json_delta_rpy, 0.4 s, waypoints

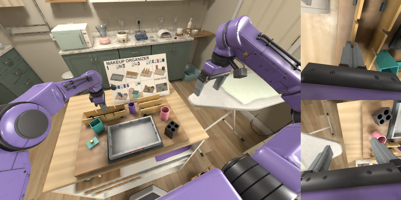R 371 -391 282, 0 0 -100, 0 100 0, 94. L 628 70 74, 0 0 -100, -100 8 0, 4. Base. Camera 125 -30 585, 65 -26 -71, -37 -93 0

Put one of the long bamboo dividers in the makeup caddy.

{"right": {"position": {"x": -0.1, "y": 0.0, "z": 0.0}}, "left": {"position": {"x": 0.3, "y": -0.2, "z": 12.8}, "rotation": {"roll": 0.0, "pitch": 0.0, "yaw": 0.1}, "grip": 0.00}, "base": {"forward": 0.2, "left": 0.0, "turn_left": 0.0}}
